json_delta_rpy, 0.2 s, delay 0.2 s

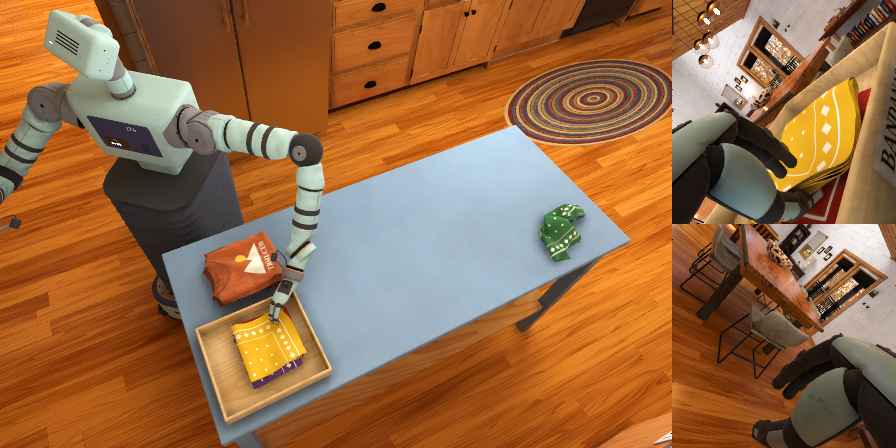R 545 -202 1012, 26 5 -97, 95 17 26, 31, tips 12 17 104, 18 61 105, 3 62 105. L 401 535 886, 43 -4 -90, -90 8 -44, 24, tips 13 -21 105, 18 -58 105, 4 -58 105. Base. Camera 864 787 2098, -56 -11 -82, -24 97 3

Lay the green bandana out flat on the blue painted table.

{"left": {"position": {"x": -2.7, "y": 0.3, "z": 2.4}, "grip": 0.41, "thumb": {"thumb_x": -0.2, "thumb_y": 1.6, "thumb_z": 0.0}, "index": {"index_x": 0.0, "index_y": -1.8, "index_z": 0.0}, "middle": {"middle_x": 0.0, "middle_y": -2.5, "middle_z": 0.0}}}
